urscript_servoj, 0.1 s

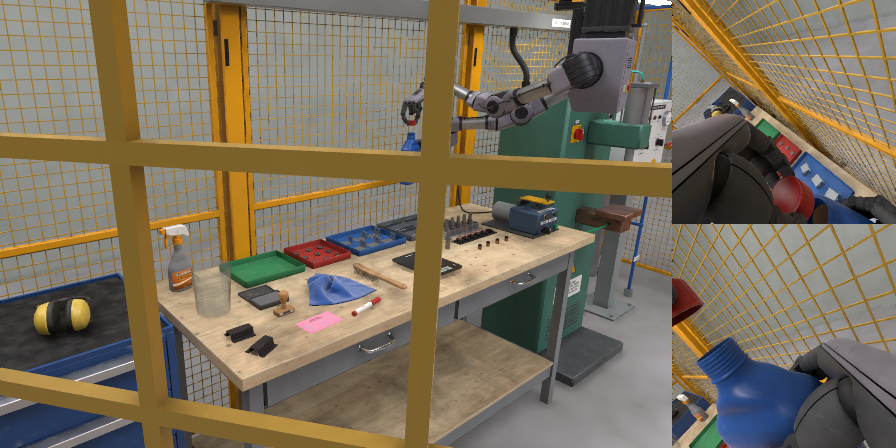R joints 49 -20 34 56 -37 1, 696 152 352, -3 93 -36, 100 3 0, 51, tips 15 13 124, 23 79 125, 5 79 125, -14 79 122, -34 78 109. L joints 60 -20 49 -45 -95 62, 695 165 495, 0 0 -100, -55 -83 0, 30, tips 15 -23 124, 22 -69 125, 5 -68 125, -12 -43 56, -28 -40 51. Torso joints 790. Base. Camera -307 2221 731, 54 -79 -30, -83 -56 1
servoj([0.8604, -0.3450, 0.5888, 0.9793, -0.6521, 0.0137]) # right
rq_move(120) # right
set_thumb([0.015, 0.013, 0.124]) # right
set_index([0.023, 0.079, 0.125]) # right
set_middle([0.005, 0.079, 0.125]) # right
set_ring([-0.014, 0.079, 0.122]) # right
set_little([-0.034, 0.078, 0.109]) # right
servoj([1.0482, -0.3409, 0.8612, -0.7824, -1.6586, 1.0798]) # left
rq_move(175) # left
set_thumb([0.015, -0.023, 0.124]) # left
set_index([0.022, -0.069, 0.125]) # left
set_middle([0.005, -0.068, 0.125]) # left
set_ring([-0.012, -0.043, 0.056]) # left
set_little([-0.028, -0.040, 0.051]) # left
set_torso([0.790])
set_base([0.000, 0.000, 0.0000])

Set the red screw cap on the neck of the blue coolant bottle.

servoj([0.8656, -0.3440, 0.5843, 0.9828, -0.6521, 0.0130]) # right
rq_move(159) # right
set_thumb([0.021, 0.060, 0.108]) # right
set_index([0.021, 0.055, 0.120]) # right
set_middle([0.005, 0.066, 0.122]) # right
set_ring([-0.014, 0.074, 0.121]) # right
set_little([-0.035, 0.073, 0.109]) # right
servoj([1.1220, -0.3420, 0.6483, -0.7971, -1.6964, 1.3678]) # left
rq_move(213) # left
set_thumb([0.020, -0.065, 0.106]) # left
set_index([0.020, -0.046, 0.117]) # left
set_middle([0.005, -0.048, 0.116]) # left
